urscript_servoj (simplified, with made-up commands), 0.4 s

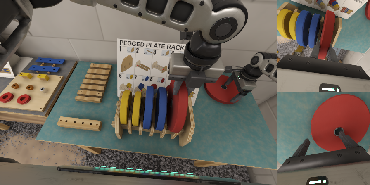R joints 55 46 -67 46 75 -72 -88, 506 -451 58, -1 0 -100, 100 -6 -1, 100. L joints 105 -6 -102 92 105 -76 93, 331 -111 282, 0 0 -100, -4 -100 0, 26. Torso joints 468. Base. Head 4 56. Camera 112 4 588, 56 4 -83, 7 -100 0
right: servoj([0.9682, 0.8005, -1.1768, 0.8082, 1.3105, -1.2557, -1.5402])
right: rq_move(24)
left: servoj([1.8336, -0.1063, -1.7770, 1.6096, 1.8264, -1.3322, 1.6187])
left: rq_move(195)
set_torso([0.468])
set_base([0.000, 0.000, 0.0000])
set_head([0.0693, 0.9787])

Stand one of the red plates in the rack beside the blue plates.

right: servoj([0.9665, 0.8019, -1.1768, 0.8113, 1.3101, -1.2545, -1.5386])
left: servoj([1.7784, -0.1182, -1.8235, 1.6078, 1.7735, -1.2927, 1.6308])
left: rq_move(255)
set_base([0.000, 0.000, 0.0003])
set_head([0.0686, 0.9767])
